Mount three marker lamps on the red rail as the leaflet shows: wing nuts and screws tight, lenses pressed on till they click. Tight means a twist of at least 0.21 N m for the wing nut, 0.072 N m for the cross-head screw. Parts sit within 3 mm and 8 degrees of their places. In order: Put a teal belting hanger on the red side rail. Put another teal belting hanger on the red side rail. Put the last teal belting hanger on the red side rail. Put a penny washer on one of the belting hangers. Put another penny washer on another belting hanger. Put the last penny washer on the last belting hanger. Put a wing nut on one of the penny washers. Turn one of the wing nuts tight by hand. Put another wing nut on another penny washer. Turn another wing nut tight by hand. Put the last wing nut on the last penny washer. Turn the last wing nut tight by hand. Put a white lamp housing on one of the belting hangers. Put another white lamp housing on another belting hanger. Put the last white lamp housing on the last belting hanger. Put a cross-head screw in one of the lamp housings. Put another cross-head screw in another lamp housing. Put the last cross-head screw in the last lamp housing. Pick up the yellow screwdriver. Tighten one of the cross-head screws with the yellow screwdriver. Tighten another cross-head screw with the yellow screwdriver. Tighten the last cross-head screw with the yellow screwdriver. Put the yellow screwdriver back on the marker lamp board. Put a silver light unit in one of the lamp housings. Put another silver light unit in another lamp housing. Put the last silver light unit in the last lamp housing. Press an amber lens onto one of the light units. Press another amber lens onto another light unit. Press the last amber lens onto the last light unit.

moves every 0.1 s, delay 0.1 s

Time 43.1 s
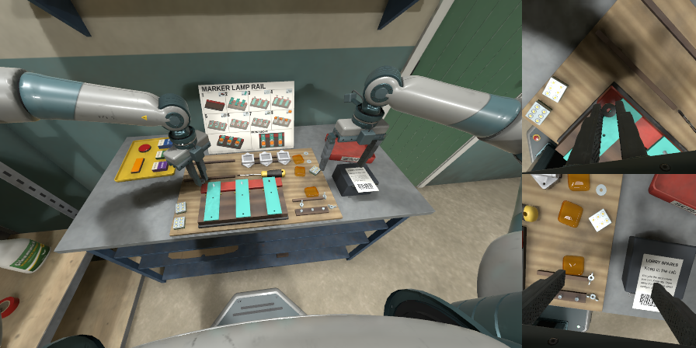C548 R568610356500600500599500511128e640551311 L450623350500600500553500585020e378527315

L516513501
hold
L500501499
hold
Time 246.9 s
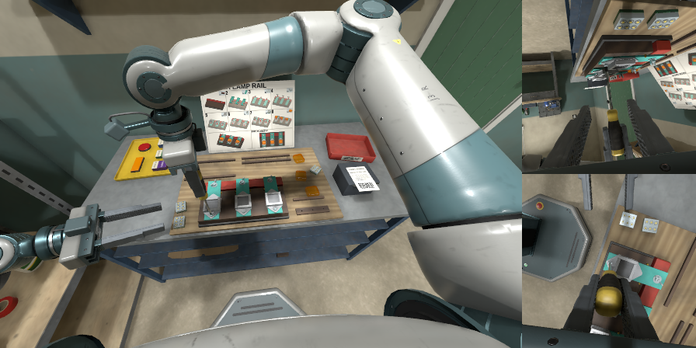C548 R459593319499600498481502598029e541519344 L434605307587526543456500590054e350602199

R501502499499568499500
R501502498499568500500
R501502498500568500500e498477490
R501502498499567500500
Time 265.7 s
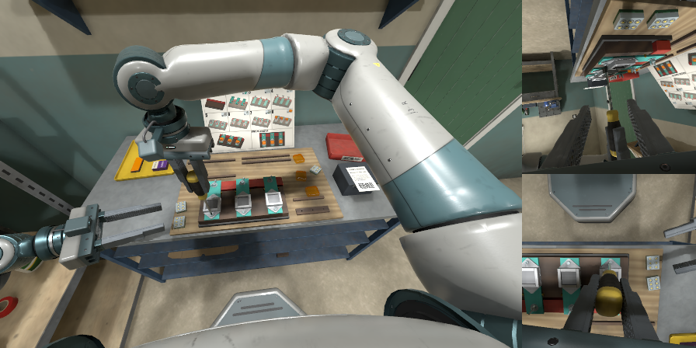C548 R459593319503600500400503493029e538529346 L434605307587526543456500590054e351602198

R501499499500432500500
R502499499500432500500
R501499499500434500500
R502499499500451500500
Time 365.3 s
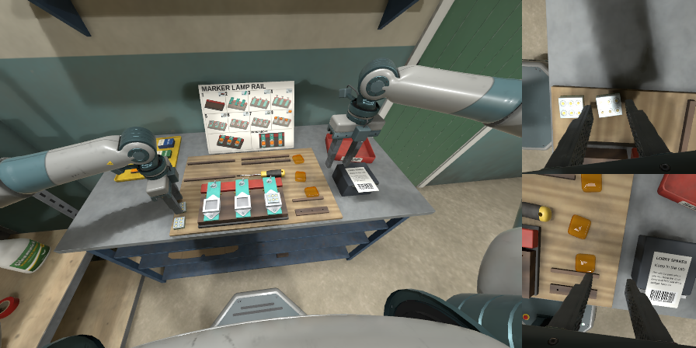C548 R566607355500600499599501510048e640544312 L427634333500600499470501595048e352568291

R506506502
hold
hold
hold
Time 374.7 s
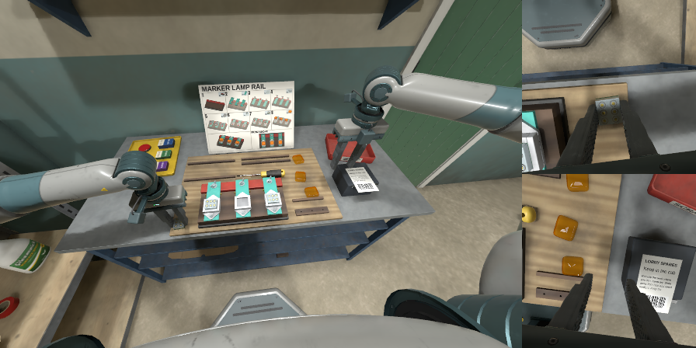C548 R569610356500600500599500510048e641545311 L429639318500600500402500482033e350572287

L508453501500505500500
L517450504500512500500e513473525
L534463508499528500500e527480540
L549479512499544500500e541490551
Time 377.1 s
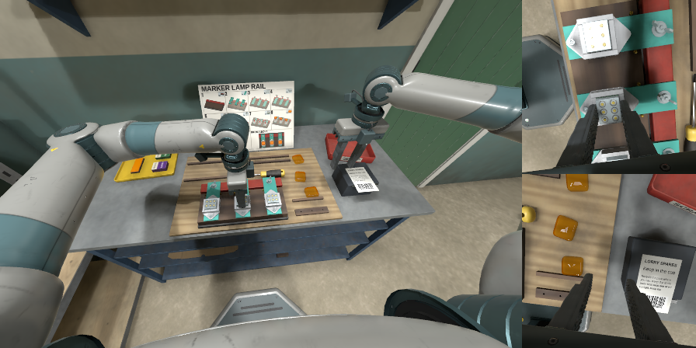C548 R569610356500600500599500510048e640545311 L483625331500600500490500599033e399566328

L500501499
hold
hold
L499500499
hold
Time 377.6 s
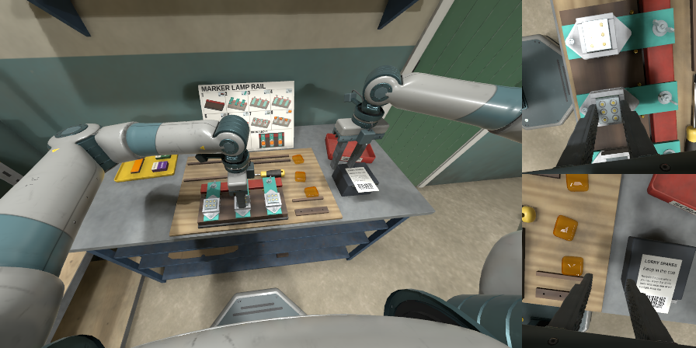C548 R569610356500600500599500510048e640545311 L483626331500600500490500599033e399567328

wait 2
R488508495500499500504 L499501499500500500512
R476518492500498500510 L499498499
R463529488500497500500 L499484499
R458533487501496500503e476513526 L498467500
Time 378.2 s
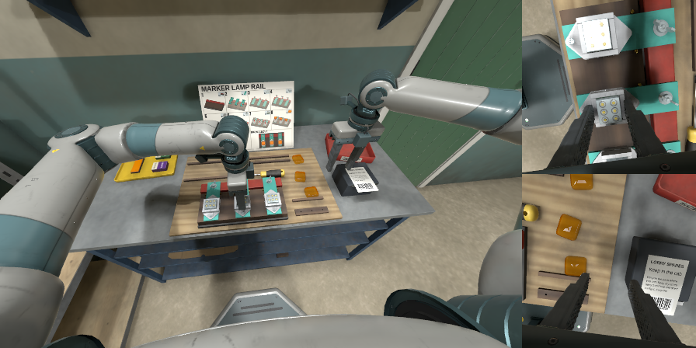C548 R563614354500600500599500512058e637547315 L483626331500600500490500599045e399566328

R461535487501496500500e475513525 L493453500e501483502
R468535489500497500500 L485448500
R479533492500498500500 L468461500
R488529495e492512508 L451476502e450455477
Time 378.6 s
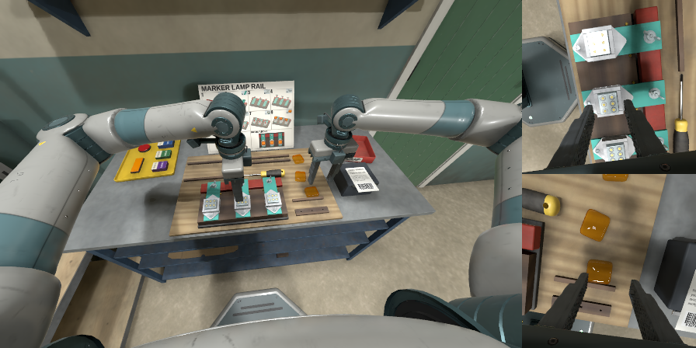C548 R550627350501600500599499516061e629551323 L480609331500600501490499599045e395557328

R494519498e497511503 L440491502
L436495503
R499501499 L436499502
L436499503
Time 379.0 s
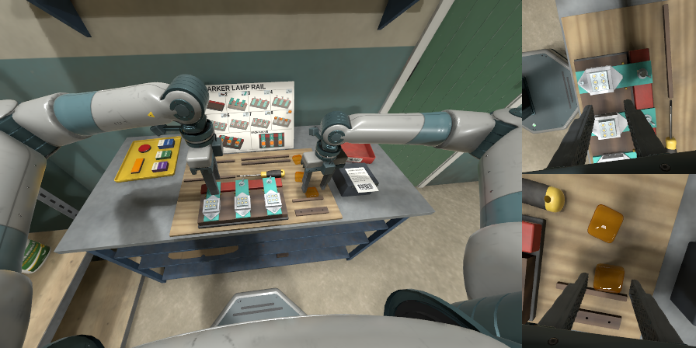C548 R548634350501600500599499517061e628555324 L462606333500600501490499599045e379550319

L436500503
L437499503
L437499503e460500455
L437499503
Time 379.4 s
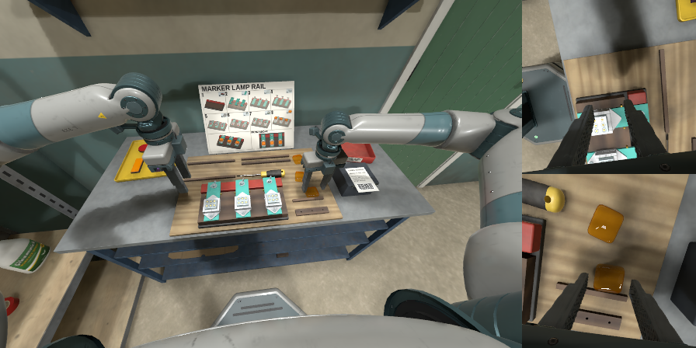C548 R549634350501600500599499517061e628555324 L438606334501600500490500599045e360551303

L437499503
L437500503
L437500503
L440501503
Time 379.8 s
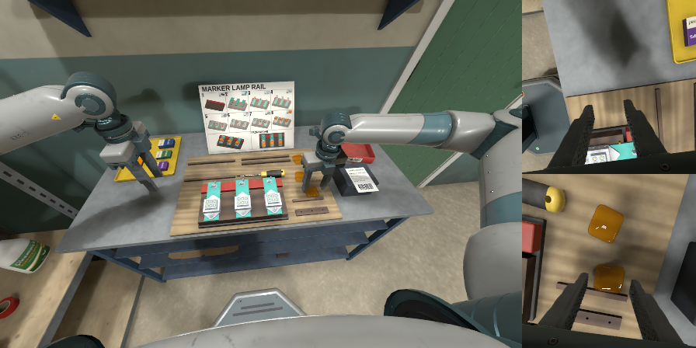C548 R549634350501600500599499517061e628555324 L415606336501600500490500599045e347552286

L451507502
L465514501
L481513501
hold
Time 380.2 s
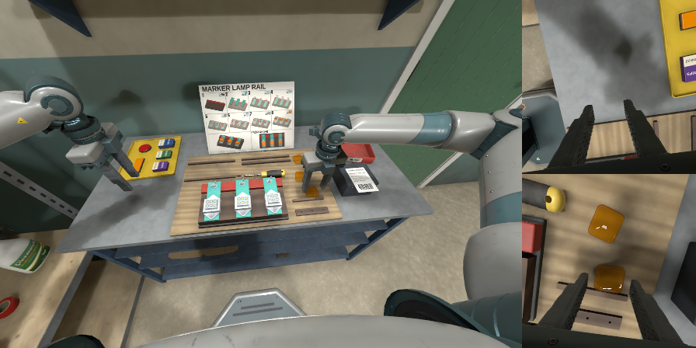C548 R549634350501600500599499517061e629555324 L396610337501600500490500599045e341554273

hold
L501499499
hold
hold
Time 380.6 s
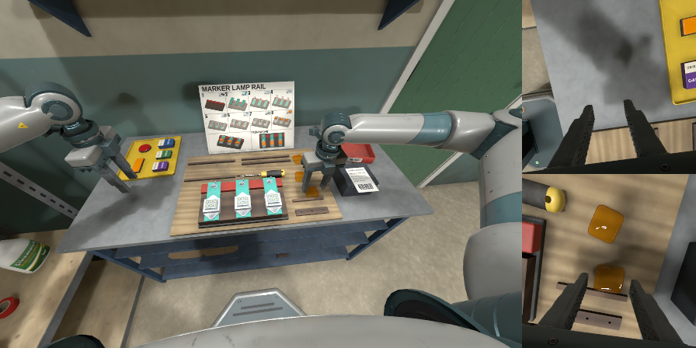C548 R549634350501600500599499517061e628555324 L394611337500600500490500599045e340554272

hold
L502498499
L503498499
hold
hold
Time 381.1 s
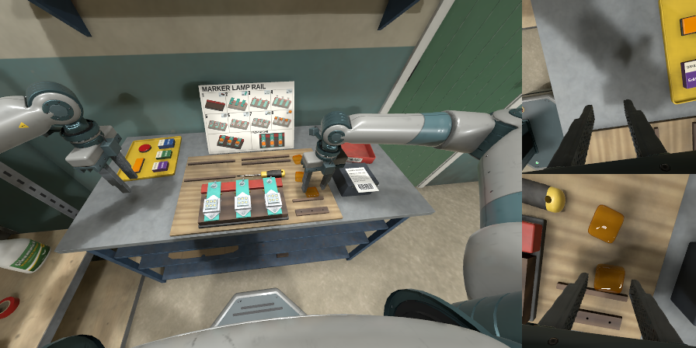C548 R549634350501600500599499517061e628555324 L395611337500600500490500599045e341554273

hold
R501504499500501501500
R501510499
R501515499500501500500
R500517500
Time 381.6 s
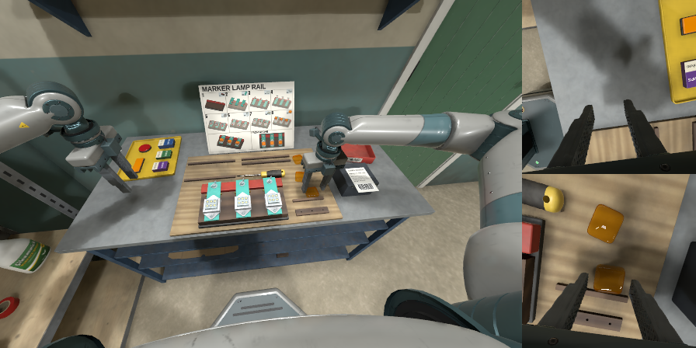C548 R549637350500600500599500516061e629557324 L395610337500600500490500599045e341554273

R500512500
hold
hold
hold
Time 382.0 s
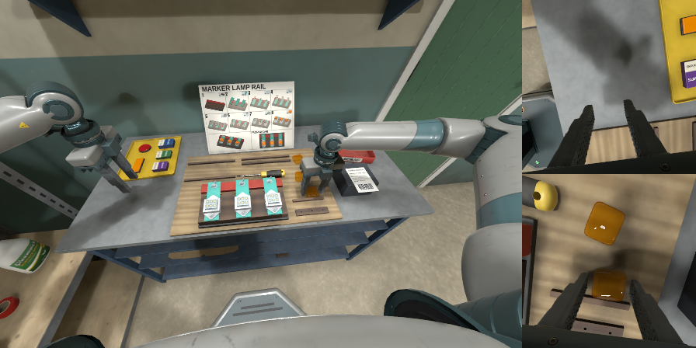C548 R549641350501600500599499516061e628558324 L395611337500600500490500599045e341554273

R501500499500500500460
R500500499500500500460
R500499499500500500460
R500499499500500500490
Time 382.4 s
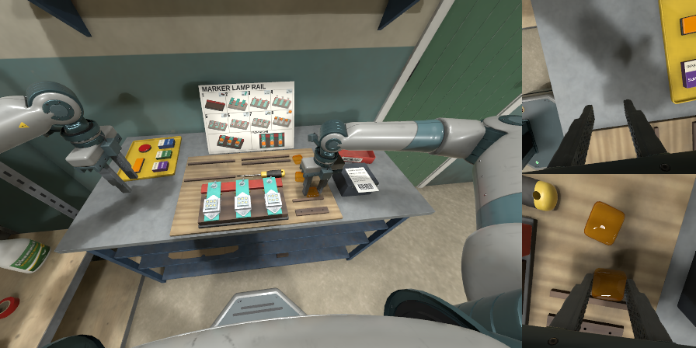C548 R549641350501600500599499516046e628559324 L395611337500600500490500599045e341554273

R500499499500500500490
R501499499500500500490
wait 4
R500483499
R499465499
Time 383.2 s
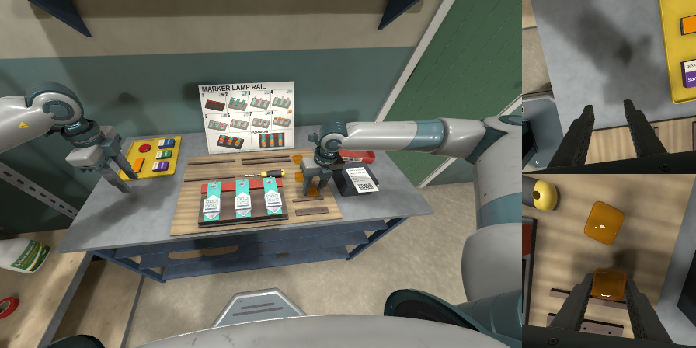C548 R549639350501600500599499516046e628558324 L395611337500600500490500599045e341554273

R495448497
R489444494500501500500e494471506 Le501501503
R472456487e481474516
R455474481500502500500
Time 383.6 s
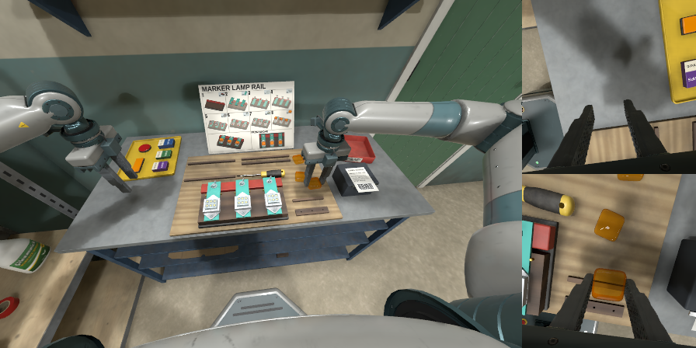C548 R544621348500600501599500514046e626548326 L395610337500600500490500599045e341553273

R443489476
R439496475499502500500
R439499474499502501500
R442501475500502501500
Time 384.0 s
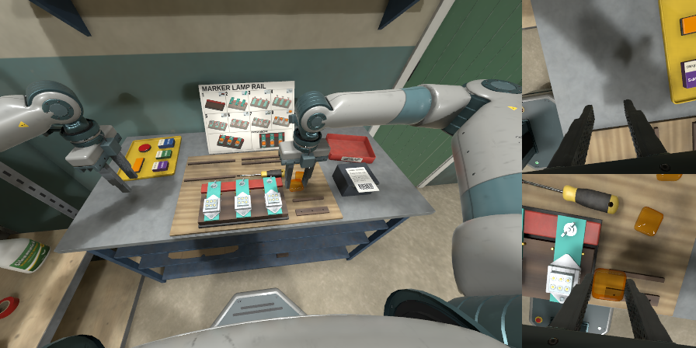C548 R526618341501600500599499512046e613546335 L395610337500600500490500599045e341553273

R455509480500502501500
R470515486e468508513
R486513493
R495506496
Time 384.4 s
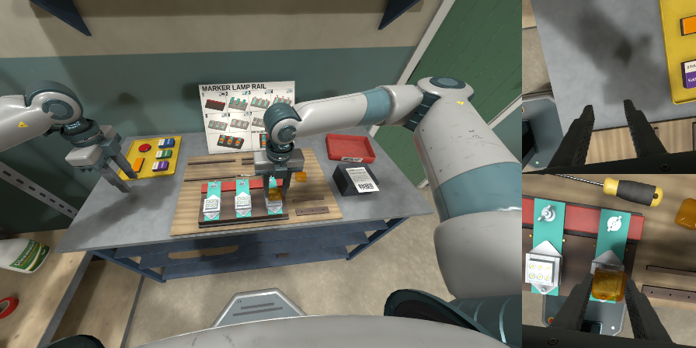C548 R511622334501600500599499510046e595548344 L395610337500600500490500599045e341553273

hold
R501500499
hold
hold
hold
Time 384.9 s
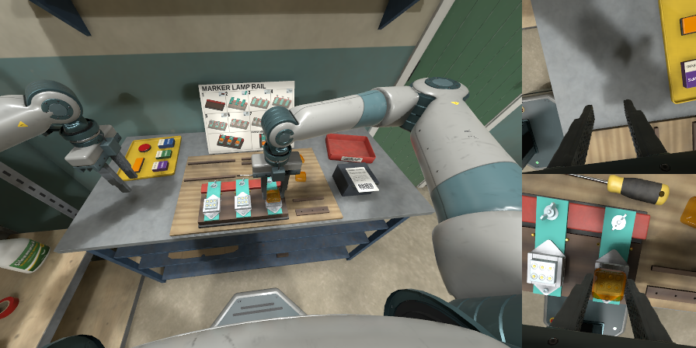C548 R510623334500600500599500510046e593548344 L395610337500600500490500599045e341553273

R502499499
R502499500
R502499500
hold
hold
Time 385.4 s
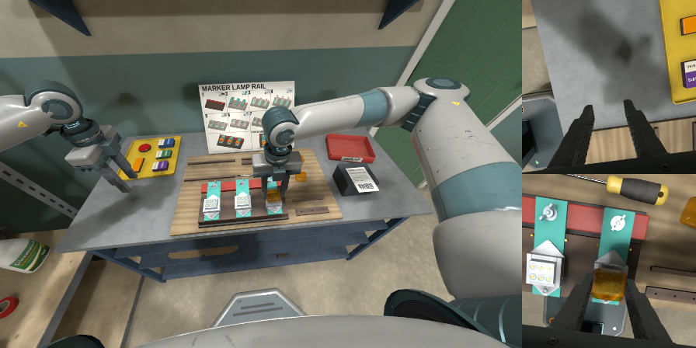C548 R510623334500600500599500510046e594548344 L395610337500600500490500599045e341553273

hold
R501500499
R501501499
R502503499
R501504499
R501505499
R501505499
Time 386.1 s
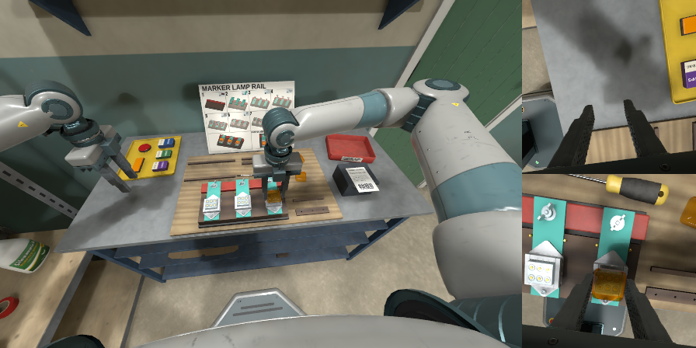C548 R510624334500600500599500510046e594549344 L395610337500600500490500599045e341553273

R501505499
R501505500
R501505500
R501506500
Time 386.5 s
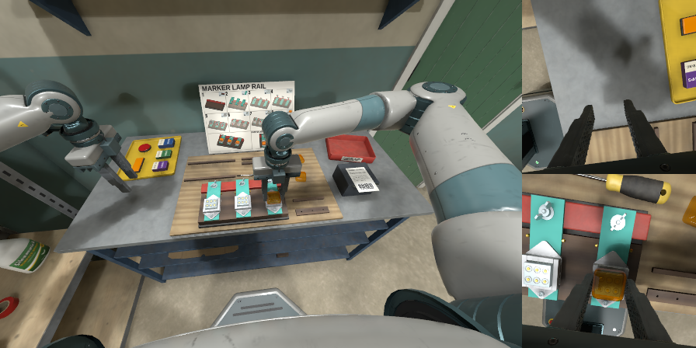C548 R510626334500600500599500510046e594550344 L395610337500600500490500599045e341553273

R501508499
R501509499
R501508499
R501505500
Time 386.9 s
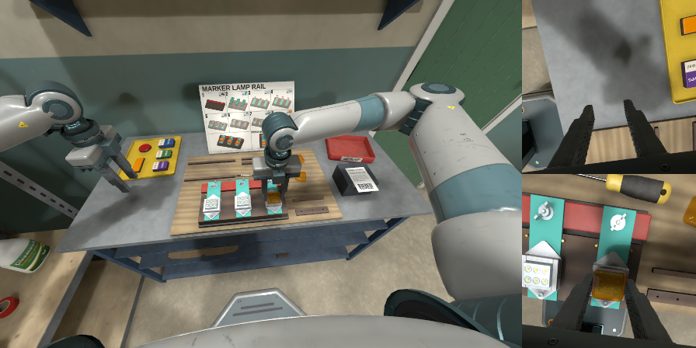C548 R510626335500600500599500510046e594551345 L395610338500600500490500599045e341554273

R501502500
R501500500
R501498500
R501497500
hold
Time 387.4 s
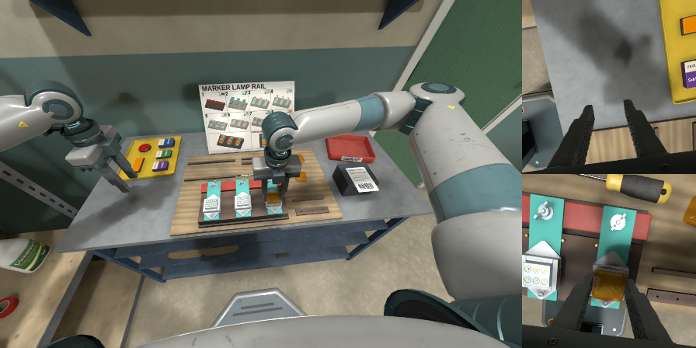C548 R510626334501600500599500510046e594551344 L395610338500600500490500599045e341553273

hold
hold
R501499499
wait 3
R501499499500500500512
hold
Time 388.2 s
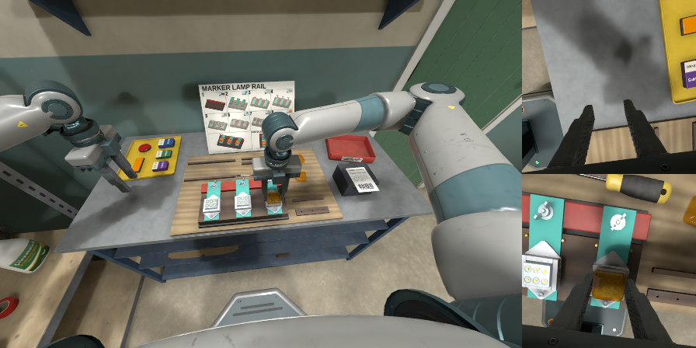C548 R510626334500600500599500510046e594551344 L395610337500600500490500599045e341553273

hold
hold
R501498499500499500500
R501487499500495500500
R504477503500488500500
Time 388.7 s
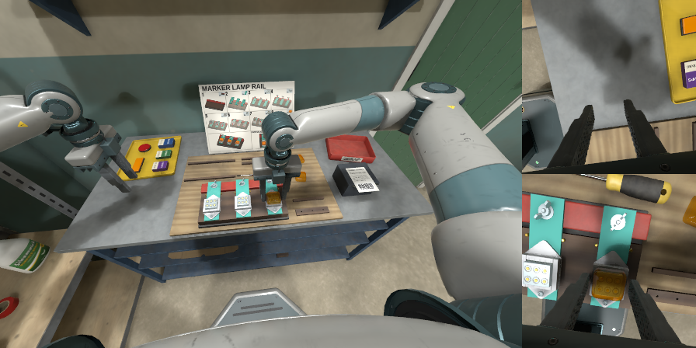C548 R510625334501600500599499512058e594550344 L395610337500600500490500599045e341553273

R517479518500476501500
R532488535500466501503
R541496545500459500500
R542499546500456500500
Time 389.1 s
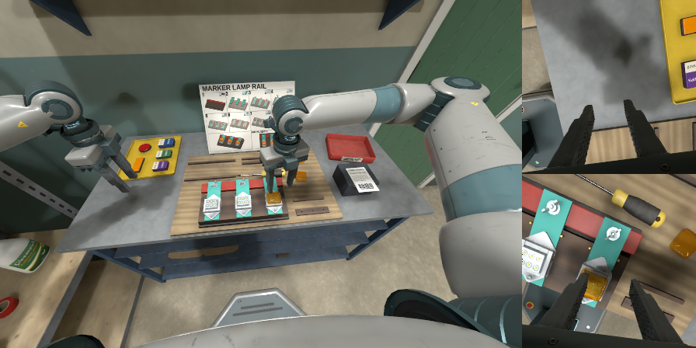C548 R519619345500600500588500548061e604547340 L395610337500600500490500599045e341553273

R540500543501454500500
R538499542501453500500e525499486
R537500540501454499500
R534505537501455499500
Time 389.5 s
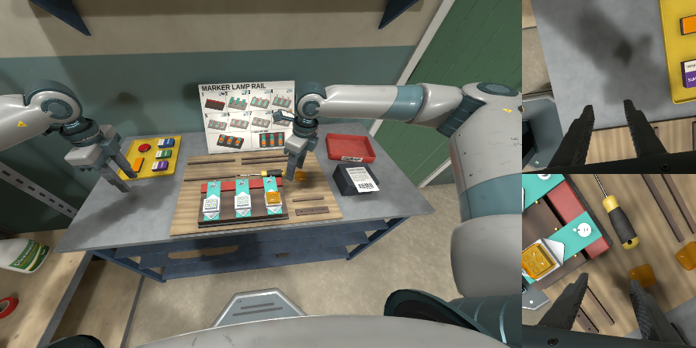C548 R531619359500600499552501585061e612547336 L395609337500600500490500599045e341553273

R529513531501461499500
R520522521501475500500
R511528511
R505531504
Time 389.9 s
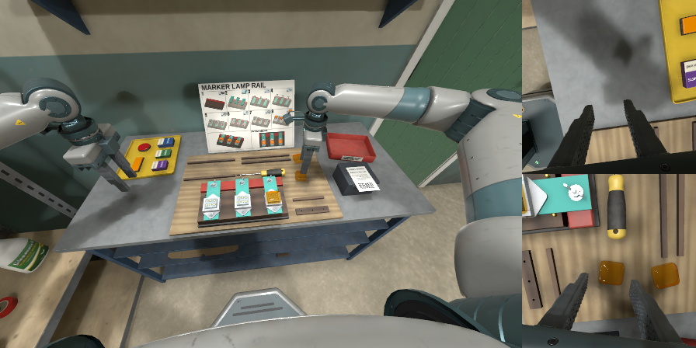C548 R541624369500600499513501599061e617549333 L395609337500600500490500599045e341553273

R502527501
R501517499e498506501
R500507499
hold
